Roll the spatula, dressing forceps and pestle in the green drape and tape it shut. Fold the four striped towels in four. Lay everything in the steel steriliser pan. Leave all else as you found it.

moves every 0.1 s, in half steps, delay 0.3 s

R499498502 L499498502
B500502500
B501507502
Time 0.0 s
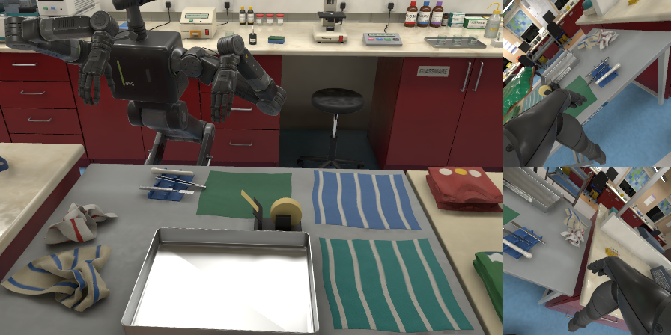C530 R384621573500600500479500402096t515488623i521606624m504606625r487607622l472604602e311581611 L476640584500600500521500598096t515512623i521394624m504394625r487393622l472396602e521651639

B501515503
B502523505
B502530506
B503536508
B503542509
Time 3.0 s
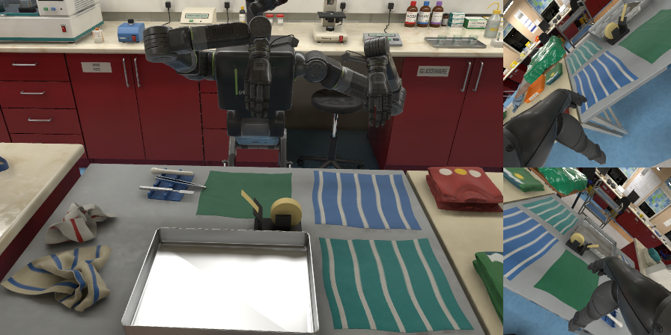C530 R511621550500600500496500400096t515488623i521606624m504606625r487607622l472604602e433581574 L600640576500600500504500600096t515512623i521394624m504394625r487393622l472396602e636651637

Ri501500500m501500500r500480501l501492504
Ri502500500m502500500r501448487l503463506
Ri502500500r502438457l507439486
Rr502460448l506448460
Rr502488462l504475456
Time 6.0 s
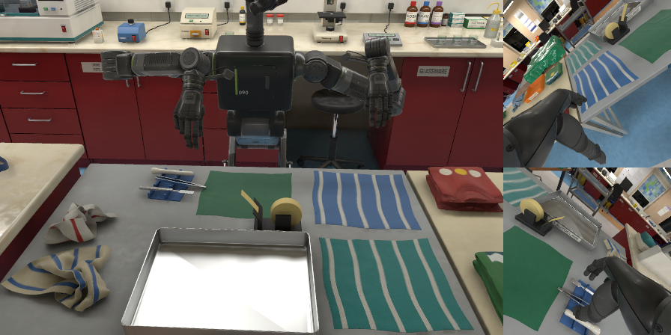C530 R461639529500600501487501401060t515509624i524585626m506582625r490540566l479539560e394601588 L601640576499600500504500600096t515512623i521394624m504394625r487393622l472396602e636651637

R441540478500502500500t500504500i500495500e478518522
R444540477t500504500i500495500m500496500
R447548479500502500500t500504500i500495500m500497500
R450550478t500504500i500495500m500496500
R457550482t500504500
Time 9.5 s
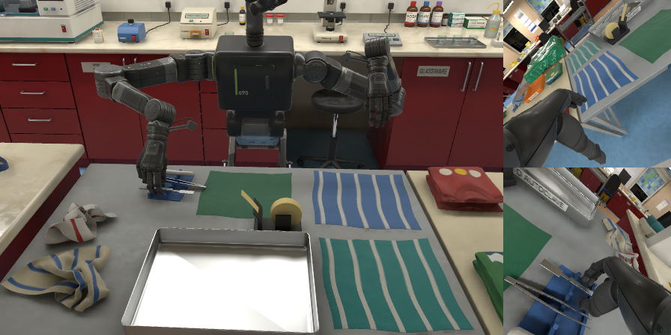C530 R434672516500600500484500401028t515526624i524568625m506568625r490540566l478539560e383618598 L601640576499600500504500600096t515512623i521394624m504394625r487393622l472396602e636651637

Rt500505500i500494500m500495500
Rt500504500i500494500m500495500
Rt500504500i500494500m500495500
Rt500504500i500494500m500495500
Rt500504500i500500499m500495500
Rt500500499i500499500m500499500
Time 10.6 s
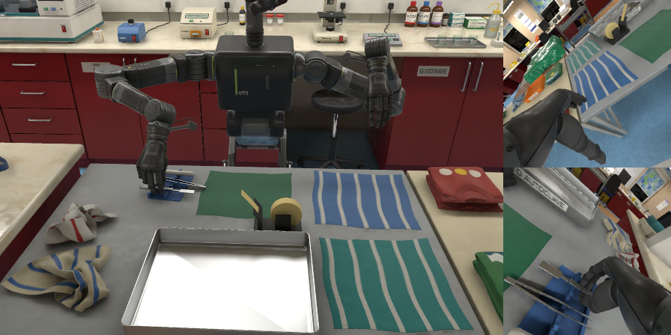C530 R434672516500600500484500401009t515534624i524557625m506558625r490540565l478539560e383618598 L601640576499600500504500600096t515512623i521394624m504394625r487393622l472396602e636651637

R501474505t502513496
R501476503r500500497l500500498
R501480503r500500497l500500498
R501488503
Rr500501498l500501498
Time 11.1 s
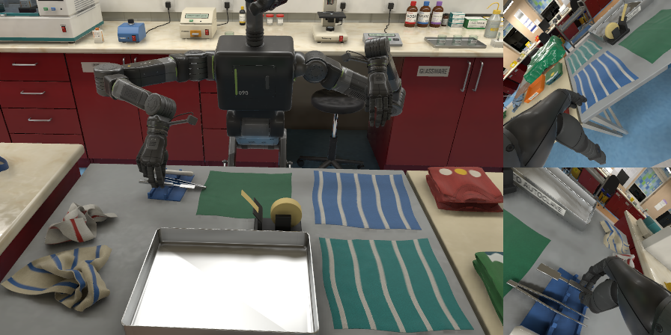C530 R435667517500600499483499401007t515535624i524557625m507558625r490540561l479539555e382617598 L601640576499600500504500600096t515512623i521394624m504394625r487393622l472396602e636651637

hold
hold
R510496503500498500500r499501499l500501499
R522494506
R537490508500498500500e511488485
R550488510500498500500r500501499l500501499
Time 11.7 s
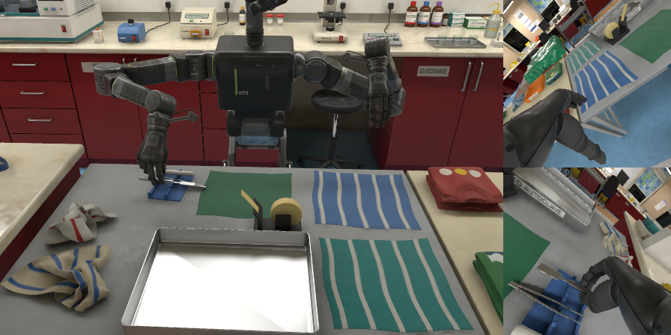C530 R435665517500600499483499401007t515535624i524557625m507558625r491541557l479540552e383616598 L601640576499600500504500600096t515512623i521394624m504394625r487393622l472396602e636651637

R564488514500496500500
R573488517500494500500
R580490518501494498500
R581492516503496499500
R582496517502496501500
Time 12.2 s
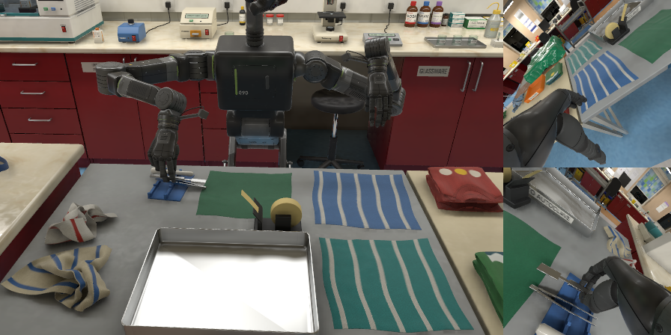C530 R445664519500600500485500401007t515535624i524557625m507558625r490542556l478542551e386614593 L601640576500600500504500600096t515512623i521394624m504394625r487393622l472396602e636651637

R582496517500496500500
R586498519498496499500
R586502519500496500500
R589506519500496500500
R586510519500496500500
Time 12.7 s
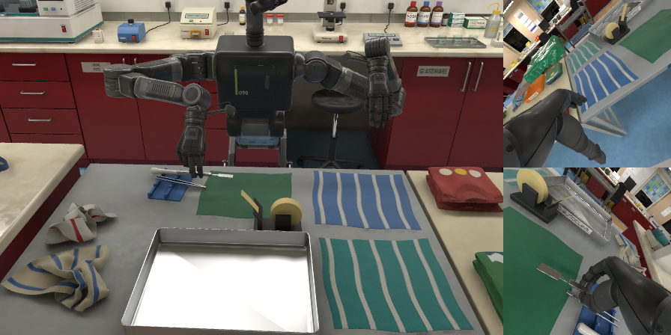C530 R465662523500600500489500401007t515535624i524557625m507558625r490542556l478542551e396613583 L601640576499600500504500600096t515512623i521394624m504394625r487393622l472396602e636651637

R578512517500496500500e562500464
R567516516499496497500e555500472
R551522511e544508479
R534530508
R520532505500500500500
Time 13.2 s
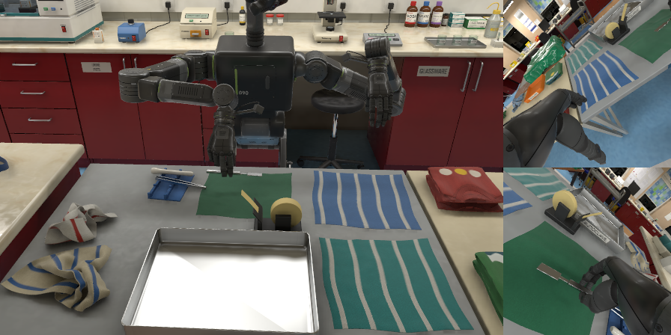C530 R486665527500600501493501400007t515535624i524557625m507558625r490542556l478542551e411613573 L601641576499600500504500600096t515512623i521394624m504394625r487393622l472396602e636651637

R512528503
R506516501
hold
hold
hold
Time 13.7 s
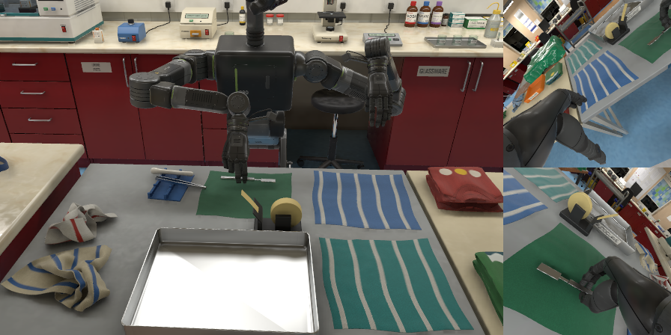C530 R495672528500600500494500400007t515535624i524557625m507558625r490542556l478542551e419616569 L601640576499600500504500600096t515512623i521394624m504394625r487393622l472396602e636651637

hold
hold
R496498502
hold
hold
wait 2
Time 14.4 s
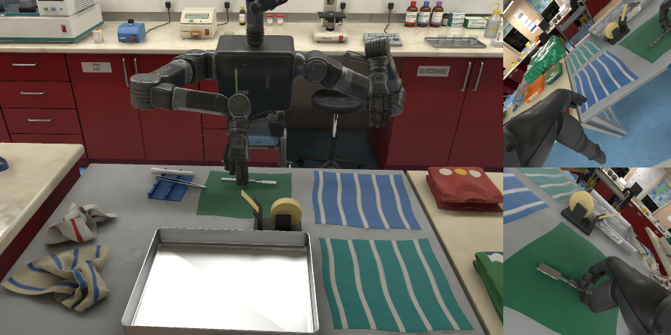C530 R495673529500600500494500400007t515535624i524557625m507558625r490542556l478542551e419617570 L601640576499600500504500600096t515512623i521394624m504394625r487393622l472396602e636651637

R497500501t503513496i498492497m499495498r500501500
R497502501
R497504501
R499504502
R499504502
R499504502
R497504501
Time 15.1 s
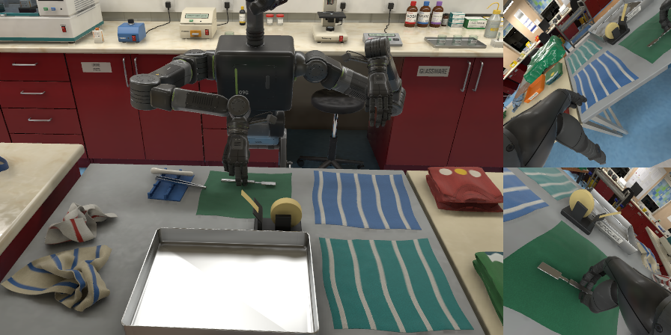C530 R495674528500600500494500400007t515535624i524557625m506558625r490543556l478542551e419617570 L601640576499600500504500600096t515512623i521394624m504394625r487393622l472396602e636651637

R499502502499500502500t501513496m500494498
R499498502500500500500
hold
hold
hold
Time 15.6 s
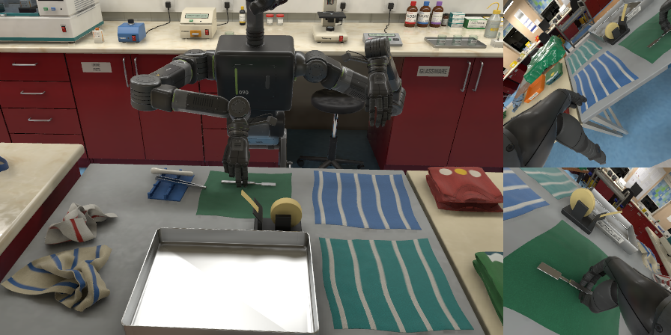C530 R495675528500600500494500400007t515535624i524556625m507557625r490543556l478542551e419618570 L601640576499600500504500600096t515512623i521394624m504394625r487393622l472396602e636651637

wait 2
R496496502499500502500i499493498m499494497
Rt501509497i499496498m499497498r500499502l501499502
Rt500499500i500505500m500505500r500498506l501499503
R499496502t500493500i501509500m500509500r500499506l501498507
Rt500492500i500509500m500508500r500499504l500499504
Rr500500502
